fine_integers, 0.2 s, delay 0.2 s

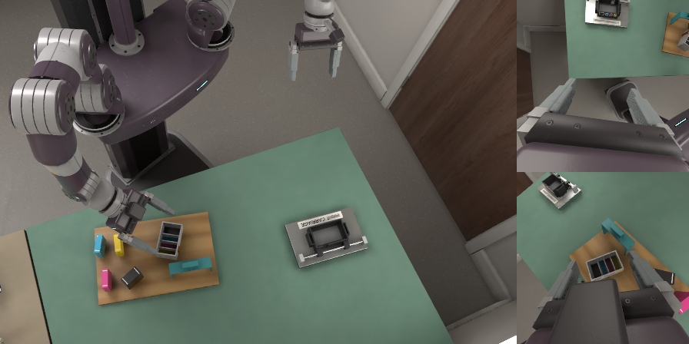R 356 -262 116, 67 32 -67, 42 -91 -2, 94. L 357 255 281, 35 -26 -90, -58 -82 1, 94. Base. Camera 690 -420 1234, -22 36 -91, 71 69 10
35636,-26249,11594,-26440,-5759,-11764,9400,35732,25514,28101,27911,-8827,6302,9400,0,0,0

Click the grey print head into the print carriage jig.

37254,-25078,9827,-24394,-8011,-12583,9400,35758,25490,28092,27915,-8829,6303,9400,3,4,6
